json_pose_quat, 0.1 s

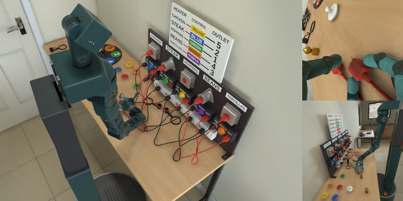R 297 394 26, -7 86 -51, 4 -51 -86, 39, tips 0 -28 152, 24 14 152, -24 14 152. Base. Camera -95 -730 1308, 33 59 -73, 88 -47 1
{"arm": {"position": [0.297, 0.394, 0.026], "rotation": [0.494, -0.869, -0.033, 0.020], "gripper": 0.039, "thumb": [0.000, -0.028, 0.152], "index": [0.024, 0.014, 0.152], "middle": [-0.024, 0.014, 0.152]}, "base": [0.000, 0.000, 0.000]}

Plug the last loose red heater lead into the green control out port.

{"arm": {"position": [0.298, 0.393, 0.021], "rotation": [0.491, -0.870, -0.032, 0.018], "gripper": 0.040, "middle": [-0.025, 0.014, 0.152]}}
